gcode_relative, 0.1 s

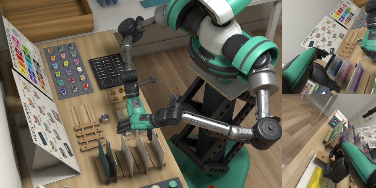R 416 -45 39, 7 6 -100, 31 95 8, 10, tips 18 30 106, 18 64 108, 6 44 64, -10 42 57, -22 41 52. L 539 90 206, 12 -19 -98, -56 80 -22, 96, tips 15 12 123, 21 -106 124, 4 -106 125, -13 -107 122, -28 -104 102. Base. Camera 1242 1022 1553, -44 -56 -70, -79 61 1

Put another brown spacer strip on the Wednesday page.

T1 G91 G1 X0.2 Y0.2 Z-6.6 A0.0 B0.0 C0.0 S0.0
